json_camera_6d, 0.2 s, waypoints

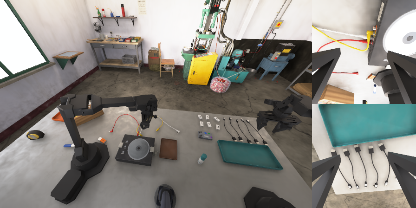R 599 138 565, 4 77 64, -97 -13 21, 66. L -78 127 666, -31 73 61, -6 63 -77, 66. Camera 676, 0 -75 -66
{"right": {"position": [0.599, 0.138, 0.565], "rotation": [-0.247, 0.629, -0.737, -0.968, -0.130, 0.213], "gripper": 0.066}, "left": {"position": [-0.078, 0.127, 0.666], "rotation": [0.950, 0.273, 0.152, -0.057, 0.630, -0.775], "gripper": 0.066}}

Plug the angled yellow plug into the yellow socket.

{"done": true}
